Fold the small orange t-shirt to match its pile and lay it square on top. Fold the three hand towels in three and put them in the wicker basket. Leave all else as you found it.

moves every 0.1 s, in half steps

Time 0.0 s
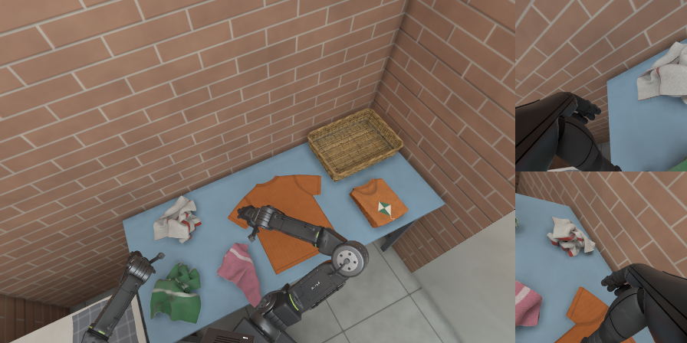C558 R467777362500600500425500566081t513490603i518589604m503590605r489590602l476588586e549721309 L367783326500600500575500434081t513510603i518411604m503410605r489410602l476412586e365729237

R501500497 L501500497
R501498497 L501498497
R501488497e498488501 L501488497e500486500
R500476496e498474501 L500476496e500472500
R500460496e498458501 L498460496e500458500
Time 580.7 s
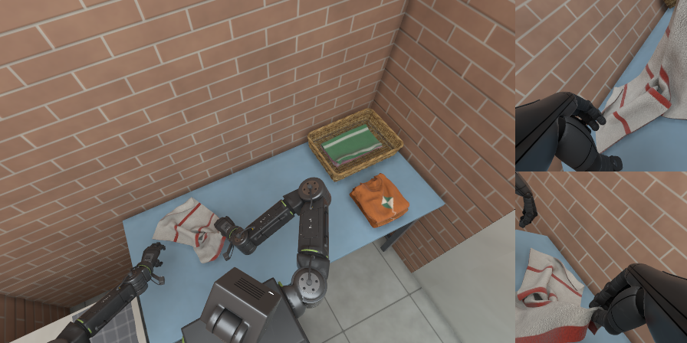C558 R439781358476594525434466567000t510534603i518544606m504545607r490539602l476540592e530728365 L377797335501597523493523403044t513489605i518433605m503432605r490432602l477430591e346724243

R502450490494500496500 L552522447494536501500e500502476
R504452489494500496500 L553520449494534501500e501506478
R502454490496500495500 L548520451494532501500e500504482
R502458490496500495500 L546518456494530501500e499498489
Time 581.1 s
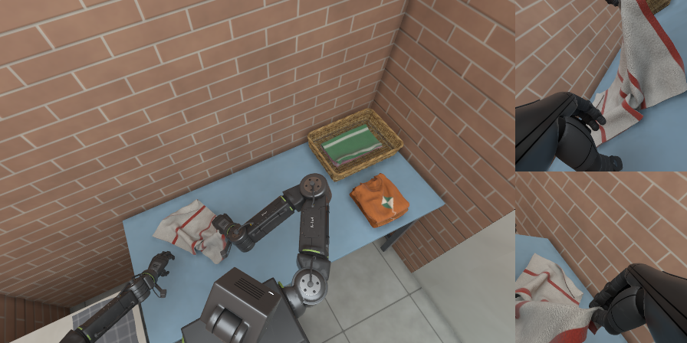C558 R439773356478595521433470568000t510534603i518544606m504545607r490539602l476540592e530721365 L386800326505598519473520406044t513489605i518433605m503432605r490432602l477430591e346725239

R503466492 L536516463496524500500e500496496
R502474495496500497500 L529510473497520499500e499492498
R503484496 L518508483
hold
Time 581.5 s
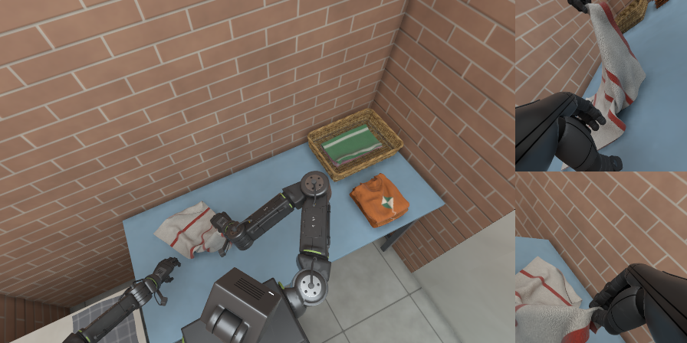C558 R439768355480596520433472568000t510534603i518544606m504545607r490539602l476540592e530717365 L390802321507598517462518409044t513489605i518433605m503432605r490432602l477430591e346725238

hold
hold
hold
hold
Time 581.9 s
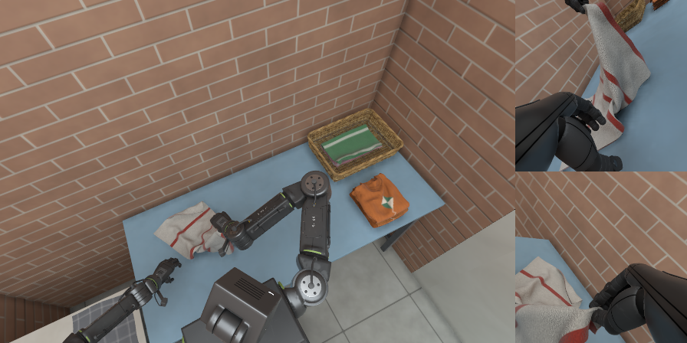C558 R439767355480596519432472568000t510534603i518544606m504545607r490539602l476540592e530717365 L391802321507598516461518410044t513489605i518433605m503432605r490432602l477430591e346725238

hold
L507502501
hold
hold
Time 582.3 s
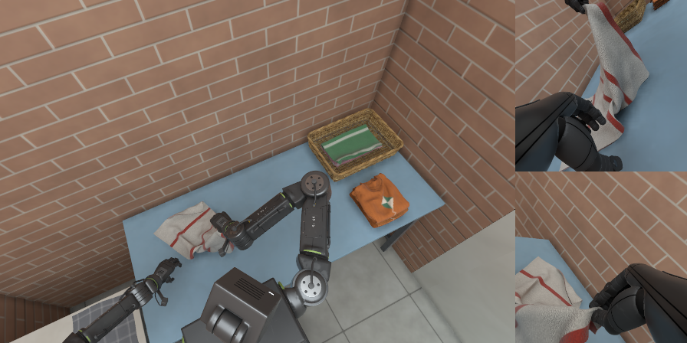C558 R439767355480596519432472568000t510534603i518544606m504545607r490539602l476540592e530717365 L391802321507598516461518410044t513489605i518433605m503432605r490432602l477430591e346726238

hold
hold
hold
hold
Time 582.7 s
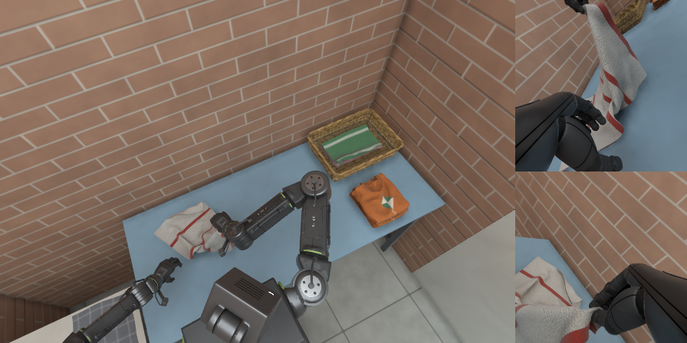C558 R439767355480596519432472568000t510534603i518544606m504545607r490539602l476540592e530717365 L391802321507598516461518410044t513489605i518433605m503432605r490432602l477430591e346726238

hold
hold
hold
hold
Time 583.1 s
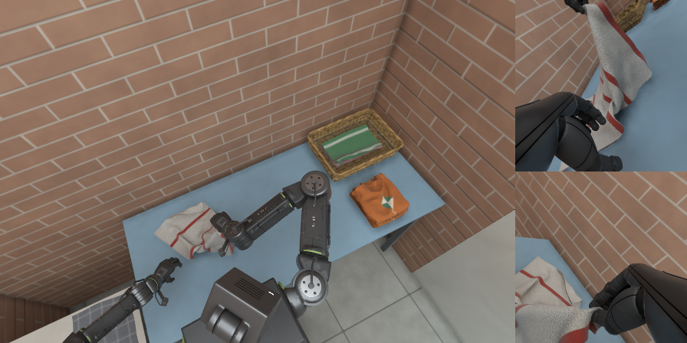C558 R439767355480596519433472568000t510534603i518544606m504545607r490539602l476540592e530717365 L391802321507598516461518410044t513489605i518433605m503432605r490432602l477430591e346726238

hold
hold
hold
hold
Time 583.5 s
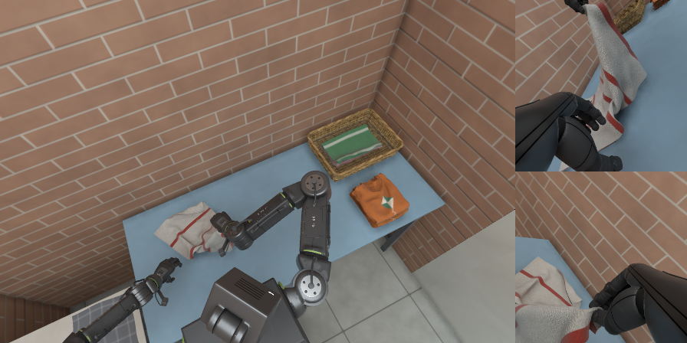C558 R439767355480596519433472568000t510534603i518544606m504545607r490539602l476540592e530717365 L391802321507598516461518410044t513489605i518433605m503432605r490432602l477430591e346726238

hold
R503498496499506498500e489486501
R503494496496514497500e478474501
R504488494494526496500e461454501
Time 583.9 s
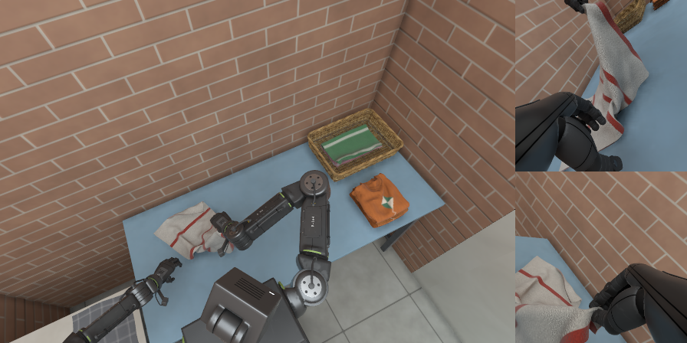C558 R439767355482596519434473571000t510534603i518544606m504545607r490539602l476540592e528716365 L391802321507598516461518410044t513489605i518433605m503432605r490432602l477430591e346726238

R504484494489534496500e448422493
R503482492489540494500e435394484
R506480493489542494500e432382472
R506478493490542493500e435388464 L504502498
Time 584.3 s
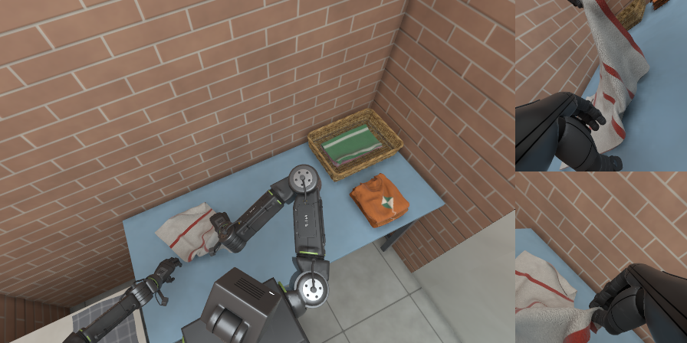C558 R439764354488598516450480584000t510534603i518544606m504545607r489539603l476540592e519701363 L391802321507598516461518410044t513489605i518433605m503432605r490432602l477430591e346726238

R508478494490542493500e442400461
R508478494490542493500m500489494e450416459
R506478495489542494500e457428460
R506482495489538494500t506524488e462440462
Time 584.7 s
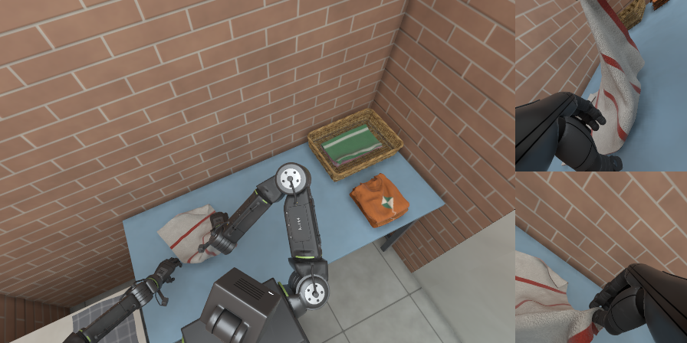C558 R441760353494599512472486595000t509534603i518544606m501545607r489539603l476540592e509686357 L391802321507598516461518410044t513489605i518433605m503432605r490432602l477430591e346726238

R506484493490534493500i498483492e468448464
R506486495493528494500e475458470
R505490496494522496500e482468475
Re491480485
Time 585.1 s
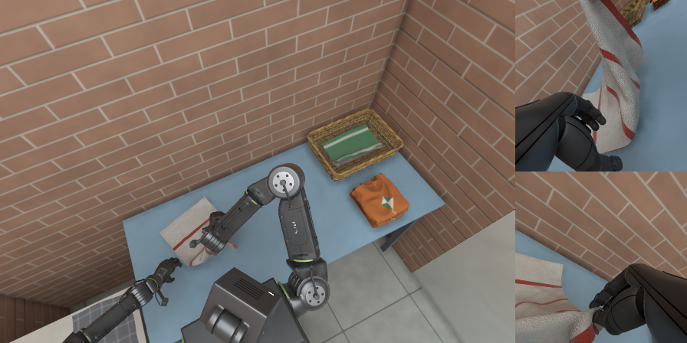C558 R441758352499600508489492599000t509534603i518544606m501544606r489539603l476540592e504679352 L391802321507598516461518410044t513489605i518433605m503432605r490432602l477430591e346726238

R504498498
R504500498500502500500
hold
hold
hold
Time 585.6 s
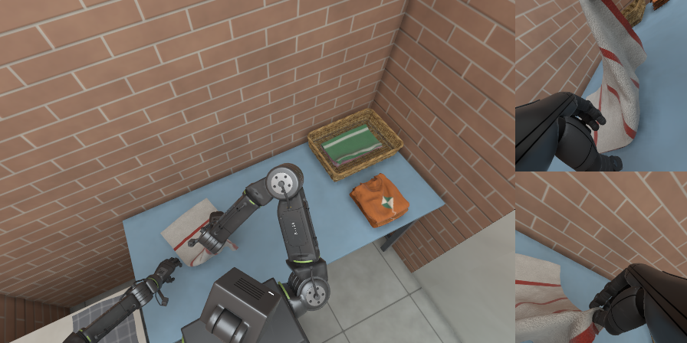C558 R441757352499600507492493599000t509534603i518544606m501544606r489539603l476540592e504678351 L391802321507598516461518410044t513489605i518433605m503432605r490432602l477430591e346726238

hold
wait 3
R504514500503494501500e499492494
R505528502503486501500e496490491
R507546506507476501500e501508506
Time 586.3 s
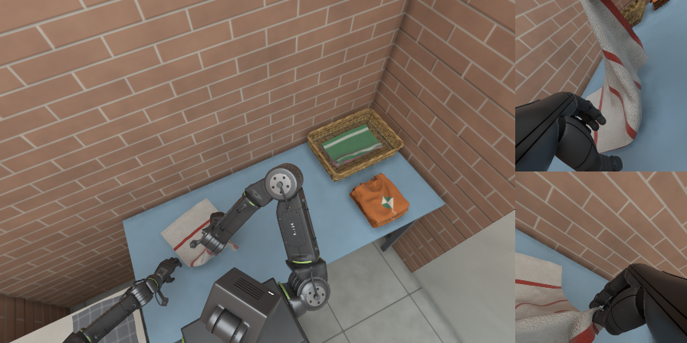C558 R441760352499600509487491599000t509534603i518544606m501544606r489539603l476540592e503677350 L391802321507598516461518410044t513489605i518433605m503432605r490432602l477430591e346726238

R511556508508468503500
R515558513511462504500
R517554518511460504500
R518544525511464504500
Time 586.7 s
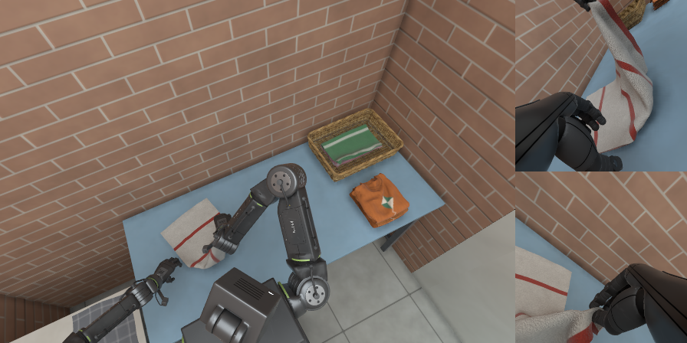C558 R443769355495599514466485593000t509534603i518544606m501544606r489539603l476540592e505682354 L391802321507598516461518410044t513489605i518433605m503432605r490432602l477430591e346726238

R520538533509468505500
R521530545510472507500e563534526
R524526555510474507500e582546528
R524524561510474507500e597560527
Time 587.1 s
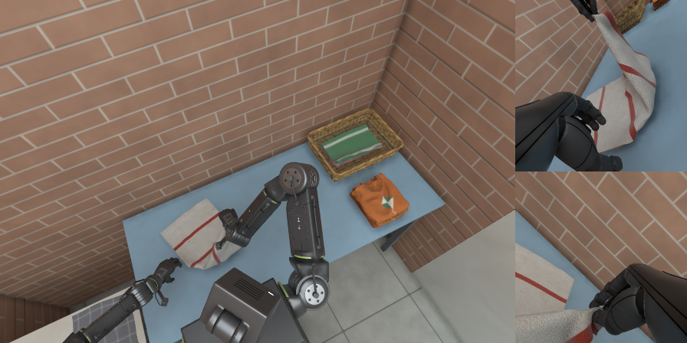C558 R446774363490598518452479585000t509534603i518544606m501544606r489539603l476540592e514688358 L391802321507598516461518410044t513489605i518433605m503432605r490432602l477430591e346726238

R525524563510474507500e606570523
R525526563508476507500e602572516
R522528560507480506500e588568509
R520532557507482506500e572564504
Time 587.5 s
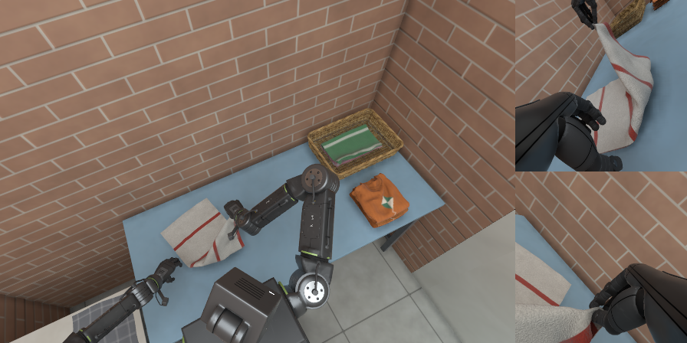C558 R449778374484597520441474577000t510534603i518544606m501544606r489539603l476540592e531700362 L392802321507598516461518410044t513489605i518433605m503432605r490432602l477430591e346726238

R517534556506484504500e562560500
R517534556504484505500e560558496
R519536555504484505500e550554494
R518536553504484505500e543552493
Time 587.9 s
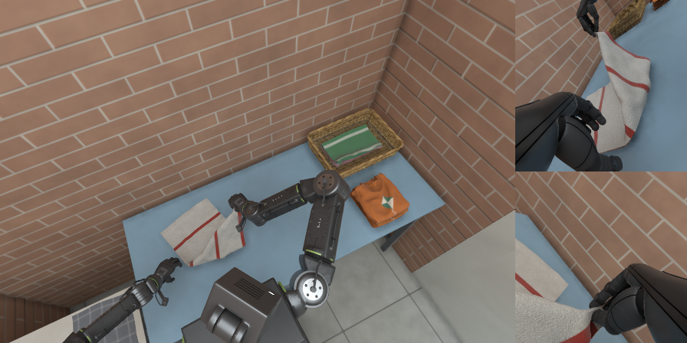C558 R452784384480596521434471570000t510534603i518544606m501544606r490539603l476540592e541711362 L392802321507598516461518410044t513489605i518433605m503432605r490432602l477430591e346726238

R518540551504484505500e540552492
R517540550504484505500e532556492
R518542547504486505500e525550493
R518544547503486505500e520540495
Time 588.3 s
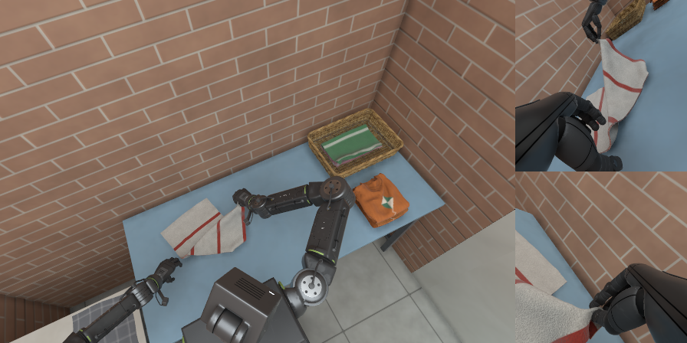C558 R455791392476595521429468563000t510534603i518544606m501544606r490539603l476540592e547720360 L392802321507598516461518410044t513489605i518433605m503432605r490432602l477430591e346726238

R516546543503486505500
R517548541502486504500
R516548539503488501500
R516548534501488502500
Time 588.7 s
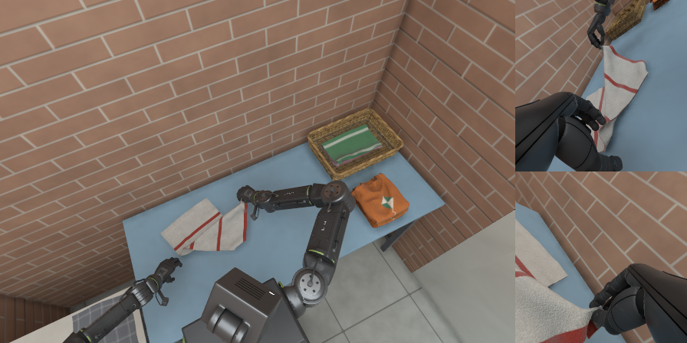C558 R457799400473594520425467557000t510534603i518544606m501544606r490539603l476540592e548726360 L392802321507598516461518410044t513489605i518433605m503432605r490432602l477430591e346726238

R514546531501488502500
R511540524501490502500
R510530517
R506518508
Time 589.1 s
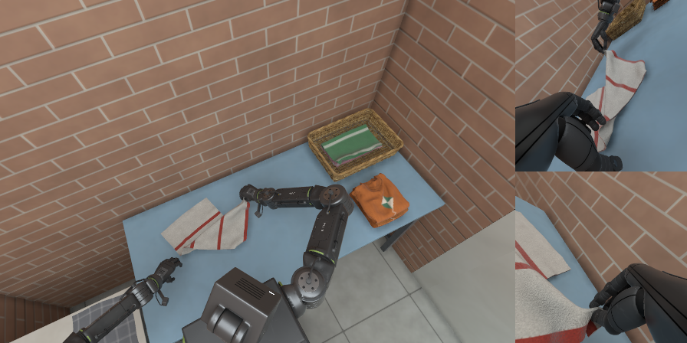C558 R459805404472594518422466552000t510534603i518544606m501544606r490539603l476540592e548732359 L392802321507598516461518410044t513489605i518433605m503432605r490432602l477430591e346726238

hold
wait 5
R499502498
R499502498500498500500
hold
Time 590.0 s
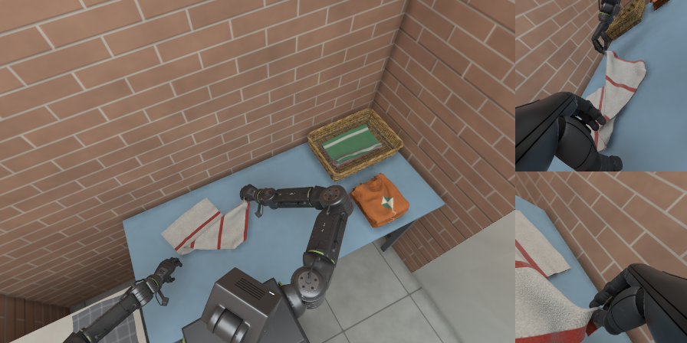C558 R459806404472594519422466552000t510534603i518544606m501544606r490539603l476540592e548733359 L392802321507598516461518410044t513489605i518433605m503432605r490432602l477430591e346726238

hold
hold
L521504508498494501500
L543504517498488501500
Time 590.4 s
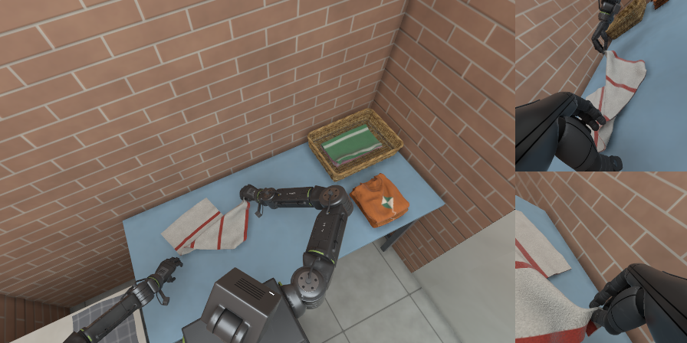C558 R459806404471594518421466552000t510534603i518544606m501544606r490539603l476540592e548733359 L393803322507599516462517409044t513489605i518433605m503432605r490432602l477430591e346726238

L574506531498478501500
L596508544501468502500
L608508551503462501500e523576606
L611508554504460500500e535574623
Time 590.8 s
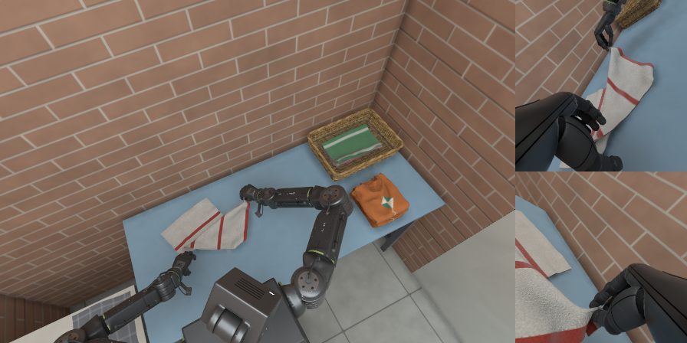C558 R459806404472594518421466552000t510534603i518544606m501544606r490539603l476540592e548733359 L408804329503599516479516404044t513489605i518433605m503432605r490432602l477430591e348737251

L609510553504462500500
L605514550503462501500
L601518550503462501500
L595520548503460501500e588570613
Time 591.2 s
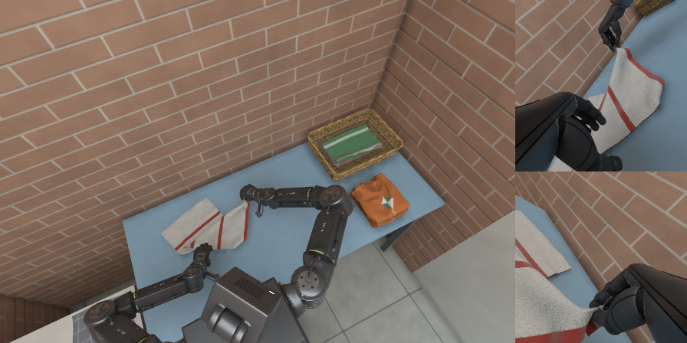C558 R459806404471594518421466552000t510534603i518544606m501544606r490539603l476540592e548733359 L426806338499599517501517401044t513489605i518433605m503432605r490432602l477430591e358750272

L589520544504464500500e588540613
L582520539504468498500e596440658
L570524540504470500500e625354691
L558530548504464505500e663330687
